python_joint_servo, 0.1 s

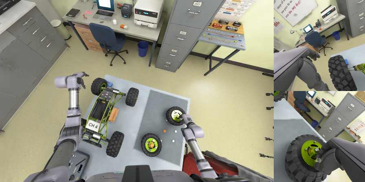R joints -32 24 92 16 -24 12, 264 -424 858, -1 1 -100, 100 -8 -1, 10, tips 16 34 124, 22 59 125, 5 58 125, -12 43 55, -28 40 51. L joints 21 22 82 23 -67 -3, 592 424 1073, 0 0 -100, -100 0 0, 96, tips 15 12 123, 26 -105 124, 5 -106 125, -16 -106 122, -40 -102 103. Torso joints 686. Base. Camera 216 -2 1773, 36 -1 -93, -4 -100 0
right.servo_j([-0.550, 0.416, 1.605, 0.274, -0.422, 0.206])
right.gripper.move(0.010)
right.move_thumb(0.016, 0.034, 0.124)
right.move_index(0.022, 0.059, 0.125)
right.move_middle(0.005, 0.058, 0.125)
right.move_ring(-0.012, 0.043, 0.055)
right.move_little(-0.028, 0.040, 0.051)
left.servo_j([0.375, 0.378, 1.435, 0.396, -1.173, -0.054])
left.gripper.move(0.096)
left.move_thumb(0.015, 0.012, 0.123)
left.move_index(0.026, -0.105, 0.124)
left.move_middle(0.005, -0.106, 0.125)
left.move_ring(-0.016, -0.106, 0.122)
left.move_little(-0.040, -0.102, 0.103)
torso.move(0.686)
base.move(0.000, 0.000, 0.000)

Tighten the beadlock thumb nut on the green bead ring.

right.servo_j([-0.534, 0.313, 1.551, -0.249, -0.483, 0.860])
right.gripper.move(0.000)
right.move_thumb(0.018, 0.050, 0.119)
right.move_index(0.021, 0.052, 0.123)
right.move_middle(0.005, 0.051, 0.122)
right.move_ring(-0.012, 0.044, 0.056)
